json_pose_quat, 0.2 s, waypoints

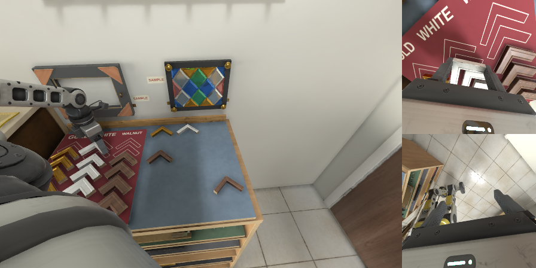R 273 -374 360, 0 0 -100, 0 -100 0, 110. L 254 626 65, 0 0 -100, -8 -100 0, 71. Base. Head 35 43. Camera 108 48 546, 60 42 -68, 57 -82 0
{"right": {"position": [0.273, -0.374, 0.360], "rotation": [0.001, -1.000, 0.000, 0.000], "gripper": 0.110}, "left": {"position": [0.254, 0.626, 0.065], "rotation": [0.002, 0.999, -0.039, -0.001], "gripper": 0.071}, "base": [0.000, 0.000, 0.000], "head": [0.611, 0.749]}

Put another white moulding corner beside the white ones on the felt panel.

{"left": {"position": [0.255, 0.627, 0.059], "rotation": [0.002, 0.999, -0.035, -0.001], "gripper": 0.061}}
